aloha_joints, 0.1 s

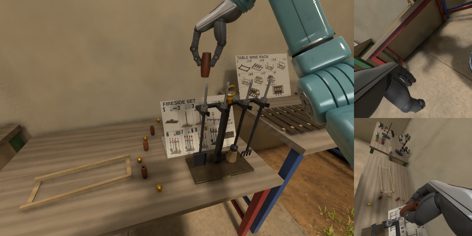R joints 122 25 -40 57 78 -106 -15, 638 -218 1127, 2 0 -100, 69 72 1, 20, tips 15 29 124, 21 64 125, 4 65 125. L joints -46 2 37 99 96 -36 -87, 95 420 483, 0 0 -100, -100 0 0, 49, tips 15 -15 124, 21 -79 126, 4 -79 125. Torso joints 126. Base. Head -15 31. Camera 242 -24 1199, 83 -23 -51, -26 -96 0
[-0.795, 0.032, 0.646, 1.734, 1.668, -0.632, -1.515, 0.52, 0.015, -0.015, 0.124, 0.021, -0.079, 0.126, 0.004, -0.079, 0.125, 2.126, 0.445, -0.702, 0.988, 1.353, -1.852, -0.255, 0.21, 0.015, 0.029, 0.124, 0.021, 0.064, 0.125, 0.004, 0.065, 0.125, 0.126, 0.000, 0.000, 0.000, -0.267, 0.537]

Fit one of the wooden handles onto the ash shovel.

[-0.796, 0.032, 0.646, 1.735, 1.666, -0.631, -1.513, 0.51, 0.015, -0.014, 0.124, 0.021, -0.079, 0.126, 0.004, -0.079, 0.125, 2.130, 0.455, -0.695, 0.957, 1.368, -1.871, -0.326, 0.06, 0.017, 0.047, 0.118, 0.020, 0.053, 0.122, 0.005, 0.059, 0.123, 0.126, 0.000, 0.000, 0.000, -0.266, 0.538]
